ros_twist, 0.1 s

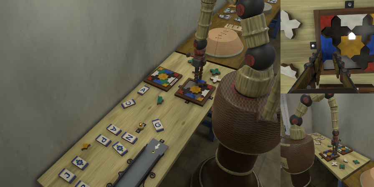R 318 -322 904, -1 0 -100, 35 94 0, 28. Base. Camera 252 1015 1963, 26 -70 -67, -96 -28 -8

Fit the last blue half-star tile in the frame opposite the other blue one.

twist: {linear: {x: 0.008, y: 0.016, z: -0.009}, angular: {x: 0.00, y: 0.00, z: 0.00}}
gripper: {position: 0.022}
cmd_vel: {linear: {x: 0.000, y: 0.000}, angular: {z: 0.00}}
